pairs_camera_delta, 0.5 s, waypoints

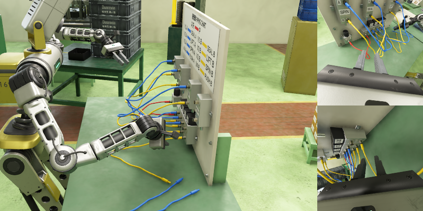R 29 135 1323, 35 31 88, -3 95 -32, 26. L -178 -223 1714, 64 71 -29, -64 29 -71, 25. Base. Camera 758, 3 -92 -39

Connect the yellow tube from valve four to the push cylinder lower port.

R: position x=-67 y=+34 z=-82 rotation rx=-31.6 ry=+21.0 rz=+11.6 | L: position x=+0 y=+0 z=+0 | base forward=+0 left=+0 turn_left=+0.0
